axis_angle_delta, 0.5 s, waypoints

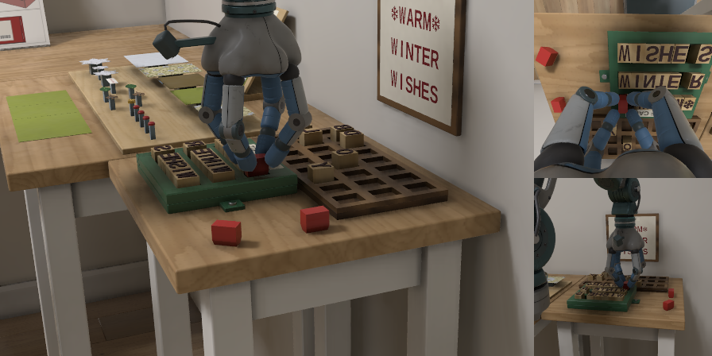R 516 -261 51, 0 0 -100, 75 66 0, 24, tips 0 -22 157, 22 0 157, 0 21 157, -21 0 157. Base. Camera 155 -1108 337, 38 86 -33, 91 -41 -4

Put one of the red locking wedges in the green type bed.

position: 0.0 0.0 -0.1; rotation: -0.08 0.07 -0.99 0.6; gripper: 3.2; thumb: 0.0 -0.5 0.0; index: 0.4 0.0 0.0; middle: 0.0 0.4 0.0; ring: -0.5 0.0 0.0
base: 0.0 0.0 0.0
